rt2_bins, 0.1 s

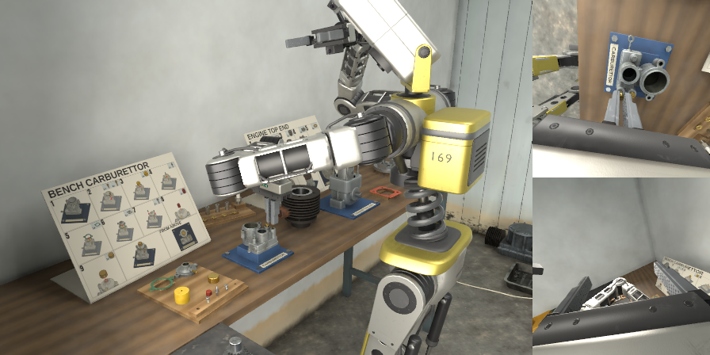R 294 82 1421, 27 96 -7, 95 -27 -15, 110. L 370 130 936, 0 0 -100, 99 -15 0, 8. Base. Camera -371 1106 1482, 58 -75 -33, -79 -61 -2

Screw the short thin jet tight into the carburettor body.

0 128 128 128 128 128 128 0 128 128 127 128 128 128 255 128 128 128
